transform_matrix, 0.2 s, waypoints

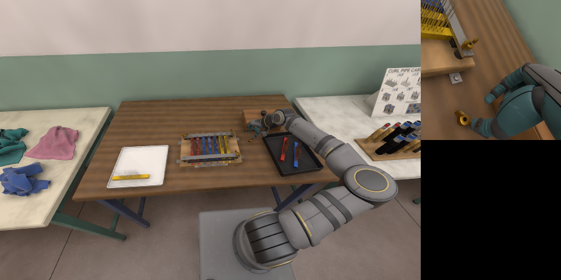R 526 -102 60, 0 0 -100, 87 49 0, 15, tips 13 20 105, 13 59 106, 5 36 62. Base. Head -4 50. Camera 17 152 635, 64 -4 -77, -7 -100 0
matrix: -0.488 0.873 -0.002 0.526 0.873 0.488 -0.001 -0.102 0.000 -0.002 -1.000 0.060; gripper: 0.015; thumb: 0.013 0.020 0.105; index: 0.013 0.059 0.106; middle: 0.005 0.036 0.062
base: 0.000 0.000 0.000
head: -0.070 0.871

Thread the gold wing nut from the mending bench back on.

matrix: -0.506 0.863 0.002 0.526 0.863 0.506 -0.005 -0.105 -0.006 -0.001 -1.000 0.035; index: 0.013 0.058 0.106; middle: 0.005 0.037 0.062
head: -0.071 0.871
